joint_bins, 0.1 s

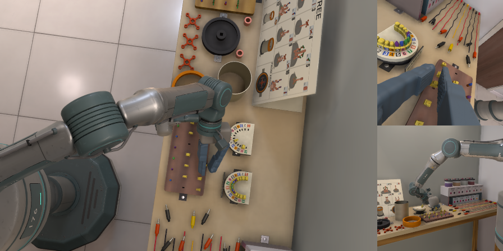R joints -33 77 62 136 -78 132, 616 176 68, 4 -78 -62, -97 -18 17, 11. Torso joints 380. Base. Camera 559 135 1301, 0 13 -99, 99 13 1

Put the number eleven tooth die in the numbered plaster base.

126 125 132 120 134 122 26 128 128 128 128
